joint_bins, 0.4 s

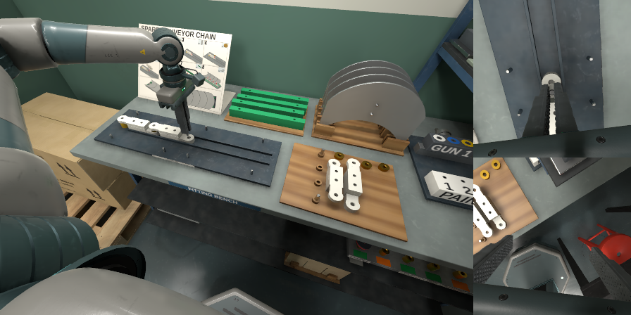R joints 129 53 -90 124 -58 106 -74, 420 -281 312, 7 -10 -99, -54 -84 4, 128. L joints 117 66 -121 111 -82 81 -41, 532 423 70, 0 0 -100, -99 -12 0, 8. Torso joints 547. Base. Head 26 48. Camera 125 35 511, 61 29 -74, 43 -90 0

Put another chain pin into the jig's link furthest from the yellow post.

128 128 128 128 128 128 128 255 127 127 128 128 128 127 129 0 128 128 128 128 128 128
